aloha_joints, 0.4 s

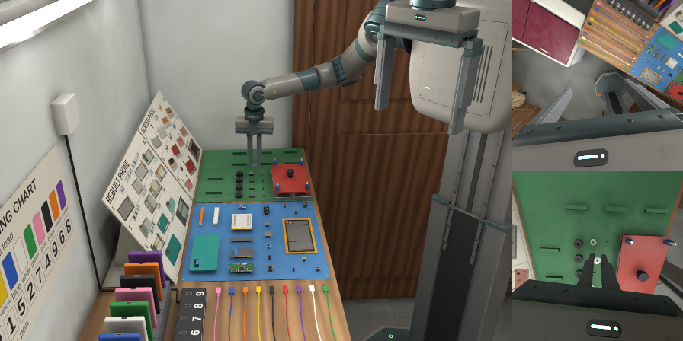R joints -44 44 40 106 -124 86 -62, 202 -667 69, 0 0 -100, -73 69 -1, 16. L joints 116 37 -88 112 -64 98 -103, 500 152 562, 0 0 -100, 0 -100 0, 128. Torso joints 938. Base. Camera 1152 577 843, -54 -70 -46, -79 62 -2
[2.021, 0.644, -1.532, 1.953, -1.117, 1.716, -1.791, 1.00, -0.772, 0.763, 0.697, 1.842, -2.166, 1.493, -1.081, 0.12, 0.938, 0.000, 0.000, 0.000]

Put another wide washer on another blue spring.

[2.021, 0.643, -1.532, 1.953, -1.118, 1.715, -1.791, 1.00, -0.940, 0.566, 0.928, 2.072, -2.151, 1.601, -0.844, 0.00, 0.938, 0.000, 0.000, 0.000]
